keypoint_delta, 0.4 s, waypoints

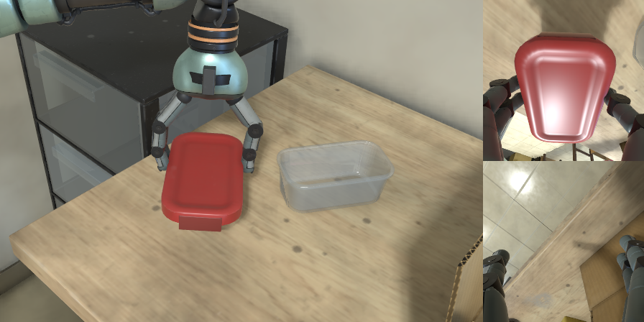R 237 397 49, 0 100 0, -6 0 100, 126, tips 0 -75 146, 12 74 147, -12 74 147. L -24 449 569, -3 97 -22, 100 2 -3, 91, tips 0 55 146, 12 -53 147, -12 -53 147. Camera 548, 3 62 78, 100 -5 0

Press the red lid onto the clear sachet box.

R500500500501500500501500500 L531475511497503555550500457t500462495i500531497m500530497
